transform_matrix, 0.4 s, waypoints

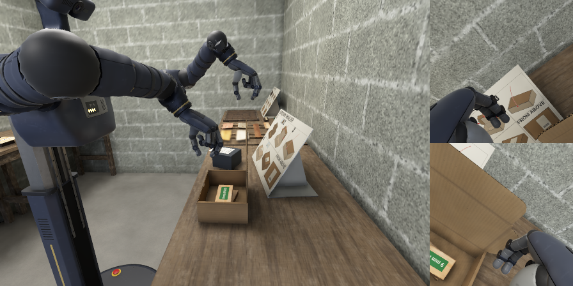R 495 -83 242, -1 2 -100, 100 -5 -1, 26, tips 15 25 124, 23 66 125, 6 66 125, -10 40 66, -21 39 59. L 623 152 375, -1 -2 -100, -100 2 1, 35, tips 15 -20 124, 24 -70 125, 6 -71 125, -10 -40 66, -21 -39 59. Base. Camera 591 -717 475, -10 95 -31, 99 9 -4
right matrix: 0.053 0.998 -0.013 0.495 0.998 -0.053 0.024 -0.083 0.024 -0.015 -1.000 0.242; gripper: 0.026; thumb: 0.015 0.025 0.124; index: 0.023 0.066 0.125; middle: 0.006 0.066 0.125; ring: -0.010 0.040 0.066; little: -0.021 0.039 0.059
left matrix: -0.016 -1.000 -0.008 0.623 -1.000 0.016 -0.019 0.152 0.019 0.008 -1.000 0.375; gripper: 0.035; thumb: 0.015 -0.020 0.124; index: 0.024 -0.070 0.125; middle: 0.006 -0.071 0.125; ring: -0.010 -0.040 0.066; little: -0.021 -0.039 0.059
base: 0.000 0.000 0.000

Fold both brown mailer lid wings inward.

right matrix: 0.039 0.999 -0.018 0.568 0.998 -0.039 0.042 -0.130 0.041 -0.019 -0.999 0.260; thumb: 0.015 0.026 0.124; index: 0.023 0.067 0.125; middle: 0.006 0.067 0.125; ring: -0.010 0.040 0.067; little: -0.021 0.039 0.060
left matrix: -0.022 -1.000 -0.013 0.624 -0.999 0.023 -0.039 0.184 0.040 0.012 -0.999 0.285; gripper: 0.023; thumb: 0.015 -0.029 0.123; index: 0.023 -0.065 0.125; middle: 0.006 -0.065 0.124; ring: -0.009 -0.040 0.066
